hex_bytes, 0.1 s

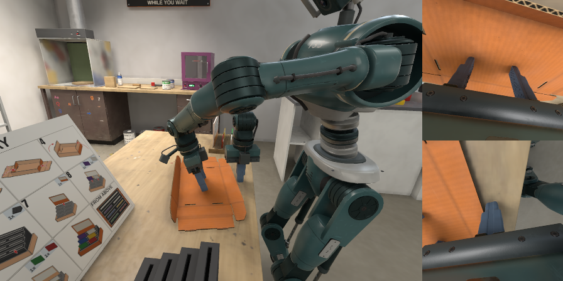R 110 387 649, 1 100 1, 100 -1 10, 0. L -19 382 616, 34 94 3, -10 0 100, 64. Base. Camera 399, 1 36 93, 100 -2 0

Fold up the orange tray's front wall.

8007BD7FC800800800FFF7EF7FA8048008008006A7800800800
